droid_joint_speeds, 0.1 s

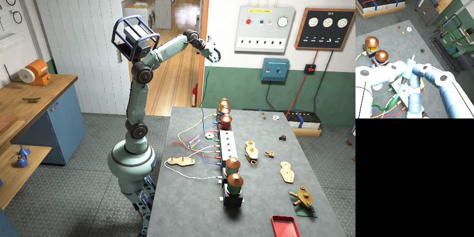R joints -34 -1 65 -8 60 91, 483 271 655, 69 36 -62, 50 -86 6, 6, tips 0 -23 145, 6 0 147, -3 2 146. Torso joints 309. Base. Camera 352 -1206 1196, -7 82 -57, 100 9 1

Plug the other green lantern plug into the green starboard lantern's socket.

[0.51, -0.27, 0.13, 0.13, 0.25, -0.05, 0.86, 0.000, 0.000, 0.000, 0.000, 0.000, 0.000, 0.000, 0.000, 0.000, 0.000, 0.000, 0.000, 0.00]
